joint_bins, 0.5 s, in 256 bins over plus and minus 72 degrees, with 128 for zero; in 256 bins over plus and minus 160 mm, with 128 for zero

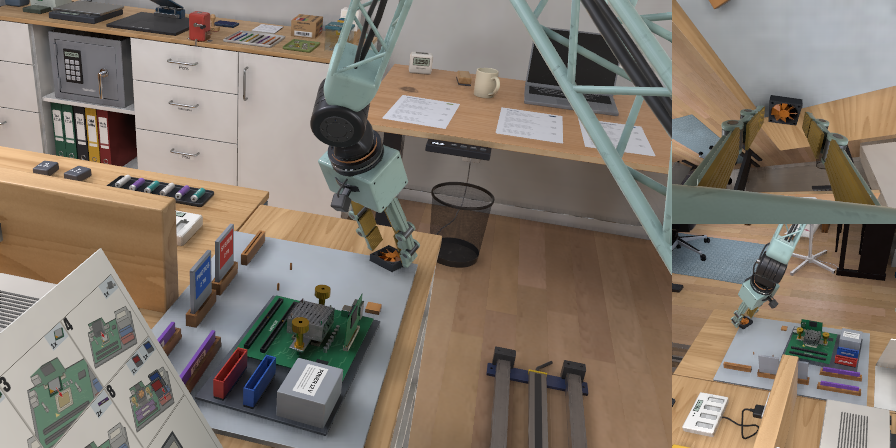R joints 53 54 98 -62 31 122, 432 -798 47, -24 -43 -87, 87 -49 0, 72. Torso joints 156. Base. Camera 290 388 682, 18 -87 -45, -97 -24 7

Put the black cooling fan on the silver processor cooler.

128 129 128 126 128 130 104 128 128 128 128
